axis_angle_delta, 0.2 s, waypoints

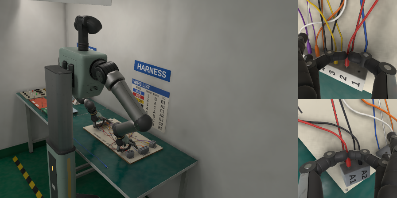R 281 -192 32, 40 5 -91, 87 -32 37, 0, tips 0 -9 129, 23 78 145, 0 8 131, -23 78 145. L 338 223 32, 43 -8 -90, -90 0 -44, 0, tips 0 10 129, 23 -78 145, 0 -8 131, -23 -78 145. Base. Camera -666 -1316 977, 67 66 -34, 72 -68 9

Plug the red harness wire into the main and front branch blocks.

right position: -0.1 -0.4 -0.1; rotation: -0.94 0.23 -0.24 0.3; thumb: 0.0 1.9 -1.5; index: 0.0 0.0 0.0; middle: 0.0 -2.9 -2.5; ring: 0.0 0.0 0.0
left position: 0.0 0.4 0.0; rotation: 0.98 -0.01 0.21 0.2; gripper: 0.0; thumb: 0.0 -1.8 -1.4; index: 0.0 0.0 0.0; middle: 0.0 2.7 -2.3; ring: 0.0 0.0 0.0
base: 0.0 0.0 0.0
